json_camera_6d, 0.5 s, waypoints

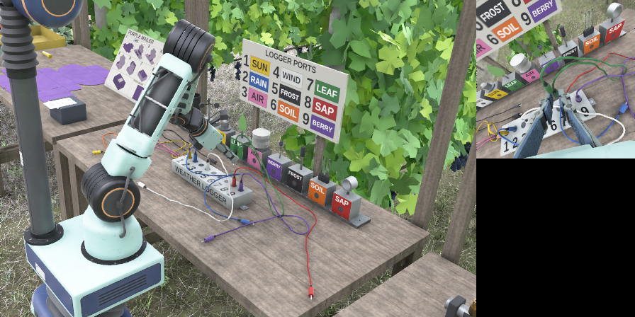R -24 -10 1708, 49 44 75, 52 54 -66, 15. Base. Camera 922, 5 -89 -45
{"arm": {"position": [-0.024, -0.010, 1.708], "rotation": [0.700, -0.714, -0.038, 0.517, 0.543, -0.662], "gripper": 0.015}, "base": [0.000, 0.000, 0.000]}

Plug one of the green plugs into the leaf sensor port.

{"arm": {"position": [-0.046, 0.023, 1.740], "rotation": [0.574, -0.813, 0.101, 0.645, 0.373, -0.667], "gripper": 0.000}, "base": [0.000, 0.000, 0.000]}
